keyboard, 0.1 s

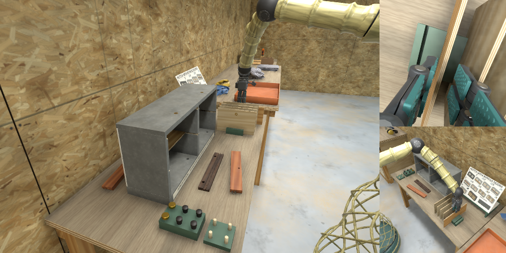R 353 467 1426, 0 100 0, -37 0 -93, 26. Base. Camera 632, -1 42 91, 100 1 0

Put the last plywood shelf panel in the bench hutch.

> f10
